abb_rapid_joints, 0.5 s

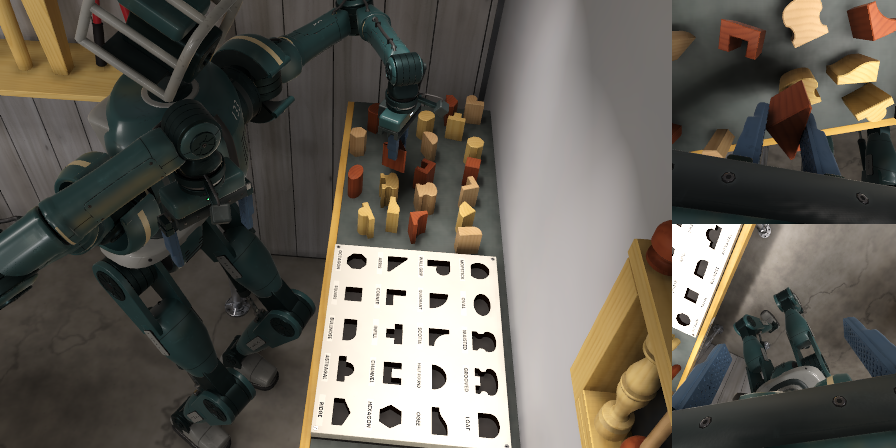R joints 148 54 -102 115 -43 108 -95, 290 -218 367, 0 0 -100, -35 -94 0, 110. L joints 93 83 -83 128 97 -98 46, 330 338 144, 0 0 -100, 1 -100 0, 30. Torso joints 348. Base. Camera 783 -690 1124, -34 58 -74, 86 51 1
T_ROB_R: MoveAbsJ [148.3,53.6,-101.7,114.6,-43.4,107.8,-94.9], vmax, fine, tool0;
T_ROB_R: g_MoveTo 110.0;
T_ROB_L: MoveAbsJ [93.2,83.1,-82.8,127.8,96.6,-98.1,45.7], vmax, fine, tool0;
T_ROB_L: g_MoveTo 30.1;
Set_torso [347.6];
Set_base [0.0,0.0,0.0];

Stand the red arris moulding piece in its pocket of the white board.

T_ROB_R: MoveAbsJ [148.2,53.7,-101.8,114.8,-43.5,107.6,-94.9], vmax, fine, tool0;
T_ROB_L: MoveAbsJ [94.7,67.8,-85.5,123.9,96.5,-96.2,78.9], vmax, fine, tool0;
T_ROB_L: g_MoveTo 16.7;
Set_torso [349.1];
